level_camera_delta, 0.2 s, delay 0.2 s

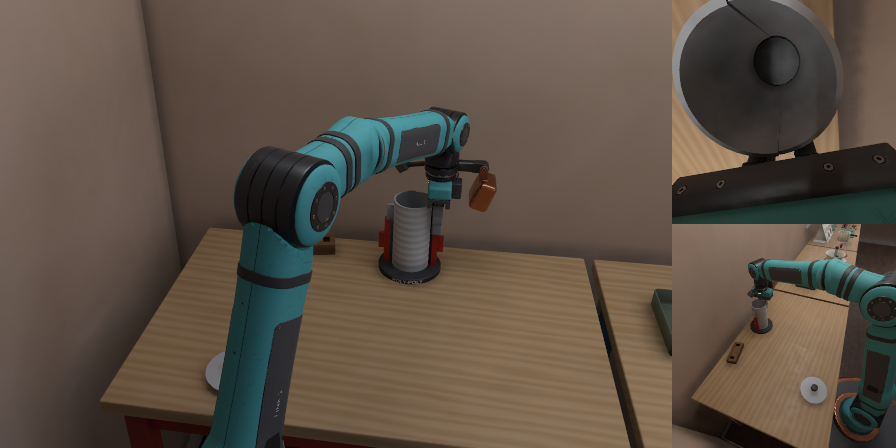R 212 770 1278, 0 100 0, 16 0 99, 18. Camera 883, 0 51 86, 100 1 0

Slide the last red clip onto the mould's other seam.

R499504500500500500516
